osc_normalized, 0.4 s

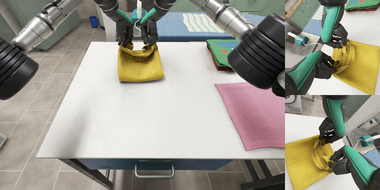R 666 -35 987, -22 -13 -97, 72 65 -25, 0, tips 18 45 122, 22 59 126, 4 54 125, -12 50 122, -28 52 110. L 659 73 988, -23 9 -97, -80 55 24, 0, tips 18 -49 121, 25 -60 127, 3 -51 124, -13 -49 122, -28 -51 109. Base. Head 0 42. Camera 141 0 1281, 64 0 -76, 0 -100 0

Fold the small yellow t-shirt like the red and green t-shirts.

[0.114, 0.011, -0.152, 0.093, -0.097, 0.001, 1.00, 0.000, 0.000, 0.000, 0.000, 0.000, 0.000, 0.000, 0.000, 0.000, 0.000, 0.000, 0.000, 0.000, 0.000, 0.000, 0.116, 0.010, -0.155, -0.068, -0.111, 0.002, 1.00, 0.000, 0.000, 0.000, 0.000, 0.000, 0.000, 0.000, 0.000, 0.000, 0.000, 0.000, 0.000, 0.000, 0.000, 0.000, 0.000, 0.000, 0.000, 0.000, 0.000]
